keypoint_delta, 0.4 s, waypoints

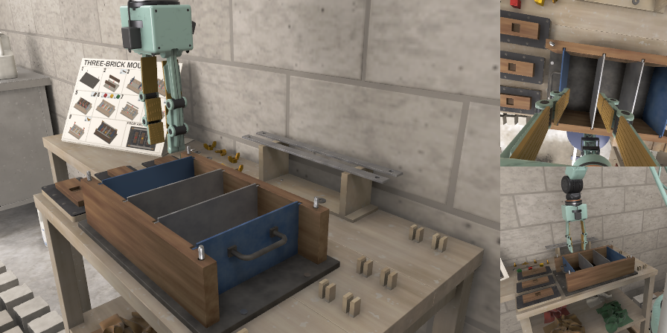R -170 246 831, 0 100 -1, 65 0 -76, 64. Base. Camera 448, -1 35 94, 100 2 0

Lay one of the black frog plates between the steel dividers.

R447528579479500525521501475 B500500500
